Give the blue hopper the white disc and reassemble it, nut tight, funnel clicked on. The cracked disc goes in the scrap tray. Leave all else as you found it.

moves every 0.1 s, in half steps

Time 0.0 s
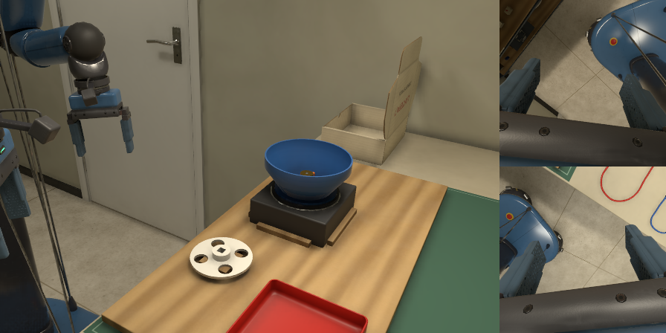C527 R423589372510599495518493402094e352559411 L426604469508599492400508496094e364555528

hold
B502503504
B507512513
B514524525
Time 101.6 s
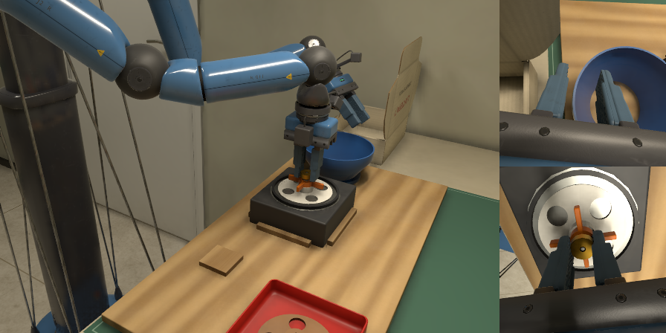C527 R534610455500600500581500441025e455553445 L577603517554567448431500428035e469581529

R499500498500610500500
R499498498500602500500
R500498500500564500500
hold
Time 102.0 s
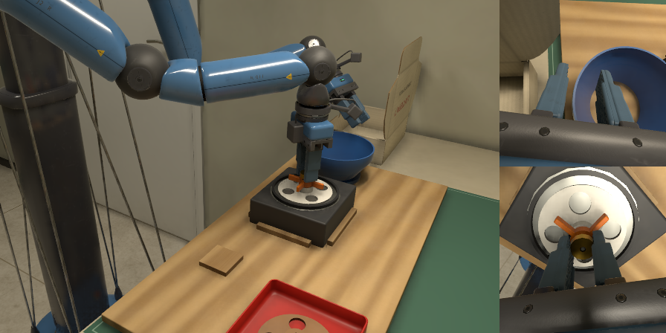C527 R534610455500600500534500406025e455553445 L577603517554567448431500428035e469581529

R499498498500504500500
hold
hold
R499498498500500500511
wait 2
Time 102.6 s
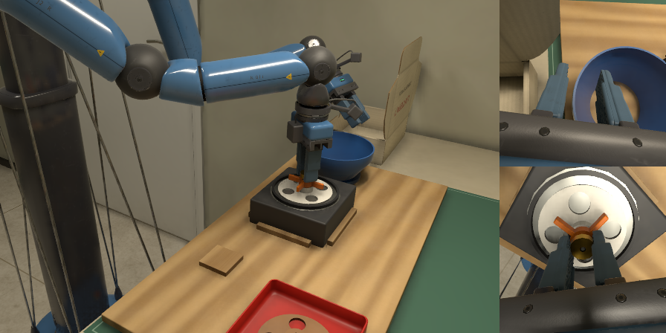C527 R534610455500600500533500406025e455553445 L577603517554567448431500428035e469581529

hold
hold
R498500501
R499500503500492500500
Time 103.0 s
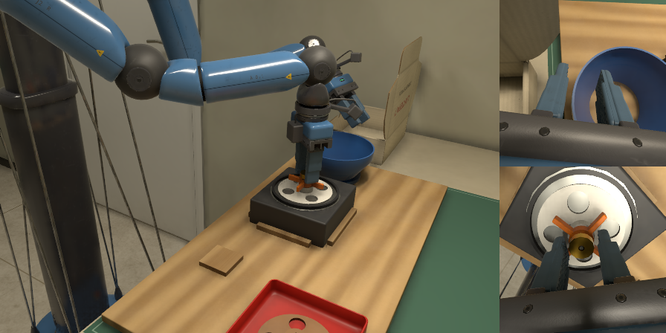C527 R534610455500600500533500406036e455553445 L577603517554567448431500428035e469581529

R499500503500452500500
R500500500500412500500
R500500500500394500500
R500500500500390500500
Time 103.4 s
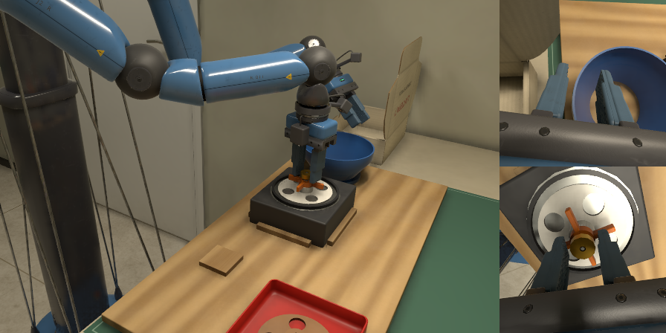C527 R534610455500600500578500437036e455553445 L577603517554567448431500428035e469581529

R500498500500390500500
R500498500500390500500
R500500500500390500500
R500500500500390500500
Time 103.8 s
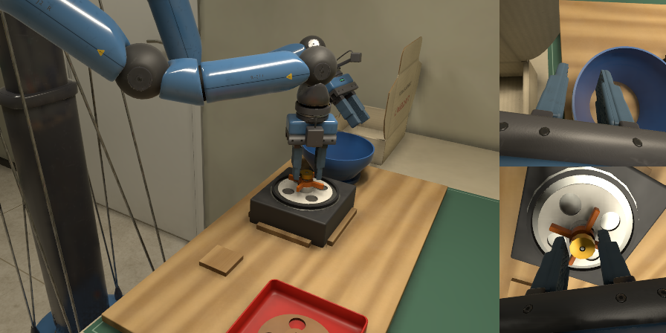C527 R534610455500600500599500515036e455552445 L577603517554567448431500428035e469581529

R500498500500388500500
R497498499500390500500
R497500499500390500500
R500500500500390500500
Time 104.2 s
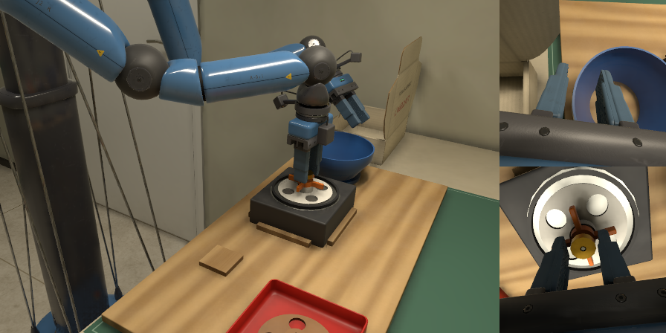C527 R534610455500600500554500584036e455553445 L577603517554567448431500428035e469581529

R500500500500390500500
R500500500500390500500
R500500500500390500500
R500498500500390500500
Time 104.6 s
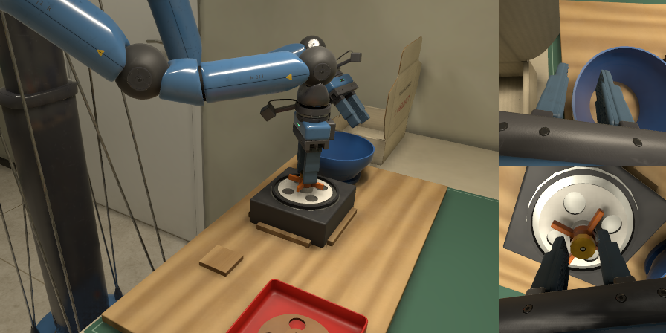C527 R534610455500600500474500597036e455552445 L577603517554567448431500428035e469581529

R500498500500390500500
R500500500500390500500
R498500501500390500500
R498498501500390500500
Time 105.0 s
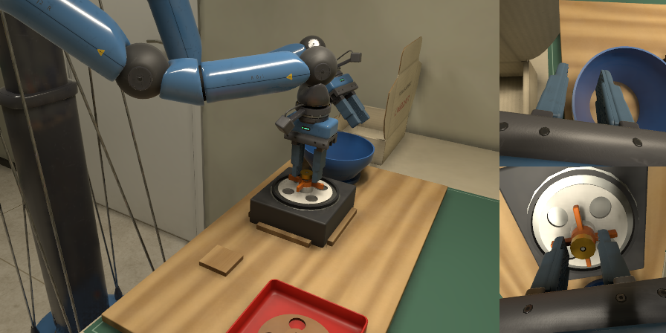C527 R534610455500600500411500546036e455552445 L577603517554567448431500428035e469581529

R500500500500388500500
R500500500499388498500
R499500498499390498500
R499500498500390500500
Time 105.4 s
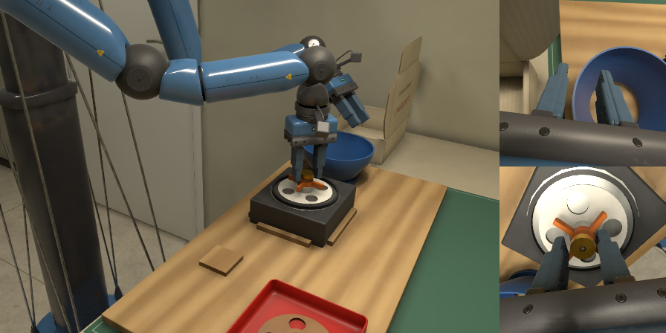C527 R534610455500600500407500464036e455553445 L577603517554567448431500428035e469581529

R500498500500390500500
R500498500500390500500
R498500501500390500500
R500500500500398500500
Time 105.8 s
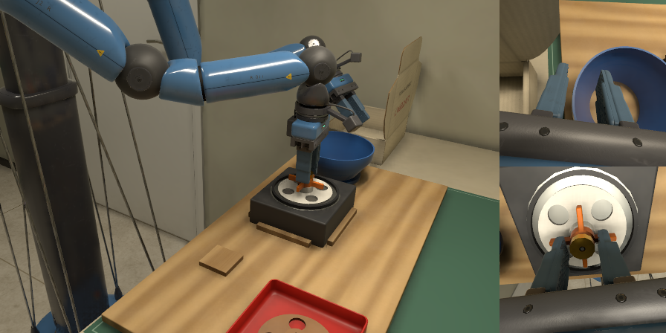C527 R534610455500600500464500407036e455553445 L577603517554567448431500428035e469581529

R500500500500436500500
R500498500500478500500
hold
hold
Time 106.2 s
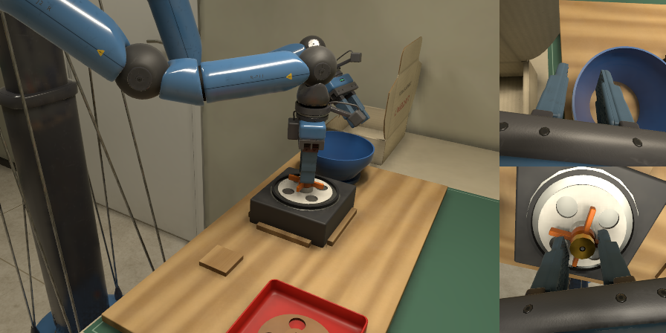C527 R534610455500600500492500400036e455552445 L577603517554567448431500428035e469581529

R500500500500500500464
hold
hold
hold
R498500501500508500500
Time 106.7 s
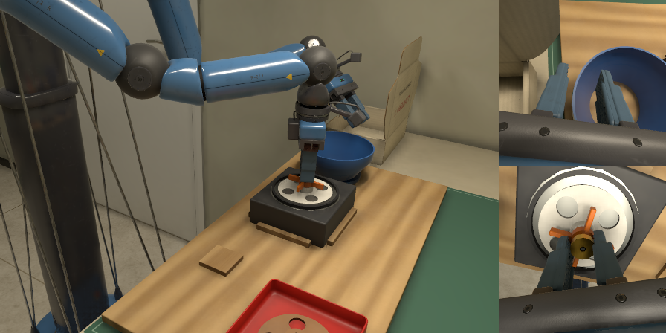C527 R534610455500600500492500400026e455552445 L577603517554567448431500428035e469581529

R498500501500546500500
R500500500500588500500
R500500500500608500500
R500500500500610500500
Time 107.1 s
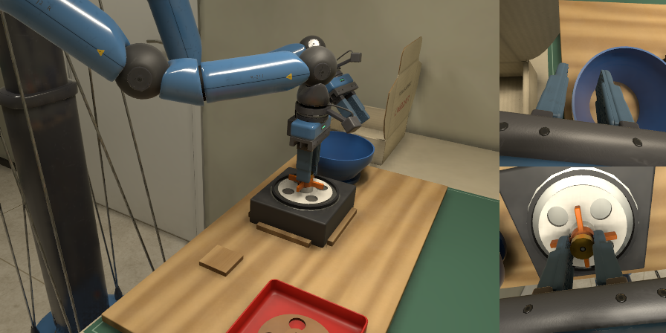C527 R534610455500600500441500419026e455552445 L577603517554567448431500428035e469581529

R500500500500610500500
R500500500500610500500
R500500500500610500500
R500500500500610500500
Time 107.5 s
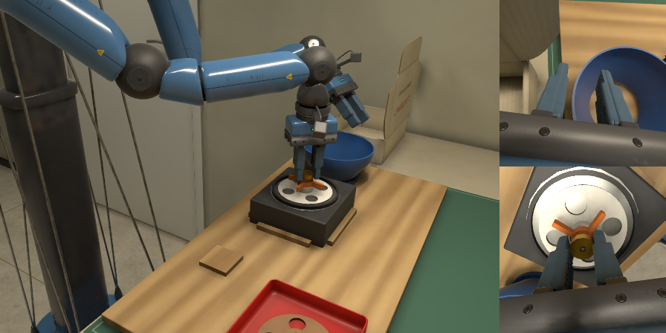C527 R534610455500600500401500490026e455552445 L577603517554567448431500428035e469581529

R500500500500610500500
R500500500500610500500
R500500500500612500500
R500500500500612500500
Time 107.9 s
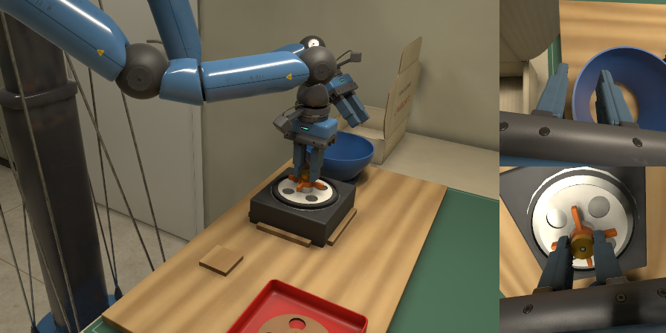C527 R534610455500600500426500567026e455552445 L577603517554567448431500428035e469581529

R500500500500610500500
R500500500500610500500
R500500500500610500500
R500500500500610500500
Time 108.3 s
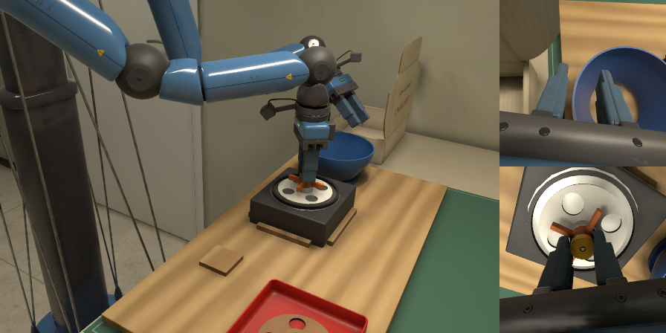C527 R534610455500600500490500599026e455552445 L577603517554567448431500428035e469581529

R500500500500610500500
R500500500500610500500
R500500500500612500500
R500500500500612500500
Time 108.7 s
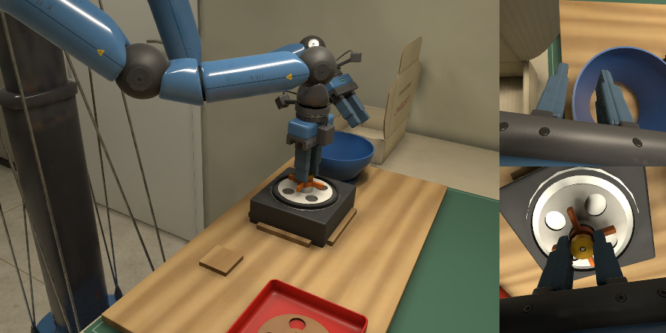C527 R534610455500600500575500567026e455552445 L577603517554567448431500428035e469581529

R500500500500610500500
R500500500500610500500
R499500498500610500500
R499500498500610500500
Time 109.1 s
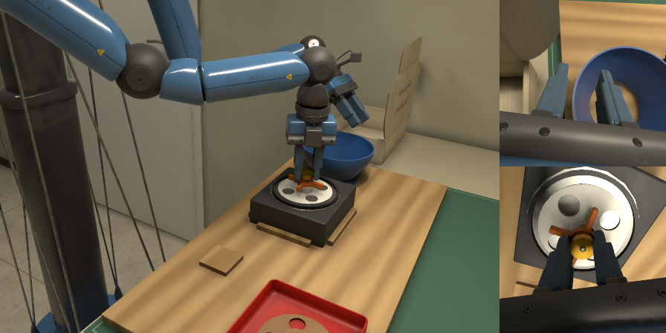C527 R534610455500600500600500500026e455552445 L577603517554567448431500428035e469581529

R499500498500610500500
R499500498500610500500
R499500498500610500500
R499500498500604500500
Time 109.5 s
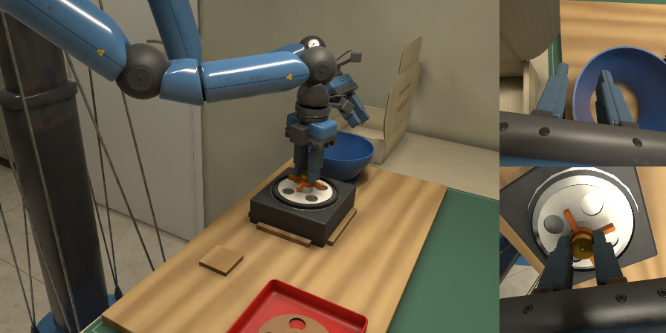C527 R534610455500600500559500419026e455552445 L577603517554567448431500428035e469581529

R499500498500564500500
R500500500500522500500
R500500500500504500500
hold
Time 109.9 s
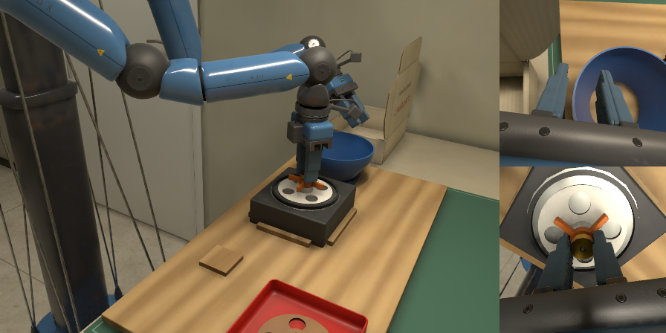C527 R534610455500600500533500406026e455552445 L577603517554567448431500428035e469581529

R499500498500500500510
hold
hold
hold
hold
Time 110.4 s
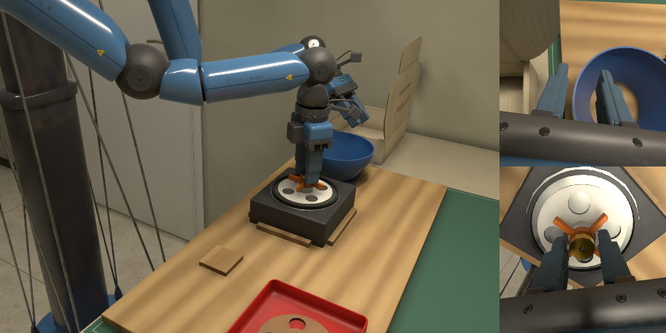C527 R534610455500600500533500406036e455553445 L577603517554567448431500428035e469581529

hold
R499498503500492500500
R499498503500454500500
R500498500500416500500
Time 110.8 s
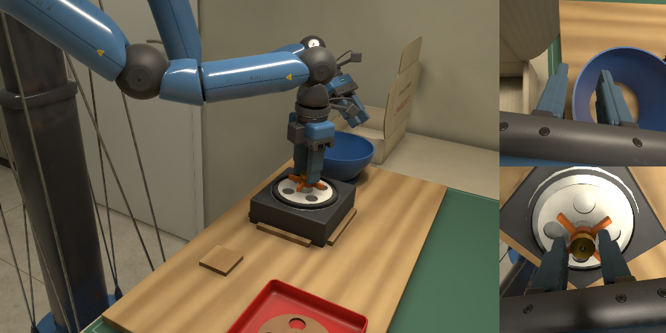C527 R534610455500600500555500416036e455553445 L577603517554567448431500428035e469581529

R500500500500398500500
R500500500500394500500
R500498500500394500500
R500498500500394500500
